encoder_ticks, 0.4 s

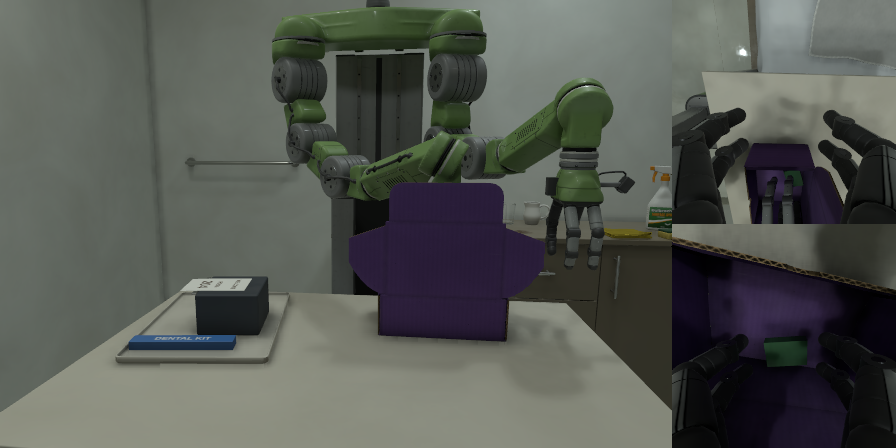R joints -41 20 32 54 132 128 72, 491 149 59, 8 2 -100, -22 97 0, 72, tips 18 -44 147, 18 44 147, -18 44 147, -18 -44 147. L joints 23 -10 80 45 116 152 -87, 481 368 142, 0 0 -100, 100 0 0, 80, tips 18 48 147, 18 -48 147, -18 -48 147, -18 48 147. Torso joints 724. Base. Camera 1366 74 341, -98 -13 -17, -13 99 0
1578,2277,2416,2662,3550,3500,2871,72,18,-44,147,18,44,147,-18,44,147,-18,-44,147,2308,1932,2958,2560,3369,3782,1060,80,18,48,147,18,-48,147,-18,-48,147,-18,48,147,724,0,0,2048

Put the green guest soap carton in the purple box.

1580,2294,2381,2648,3583,3454,2868,73,18,-45,147,18,44,147,-18,44,147,-18,-44,147,2308,1931,2958,2560,3369,3782,1060,80,18,49,147,18,-48,147,-18,-48,147,-18,48,147,724,0,0,2048
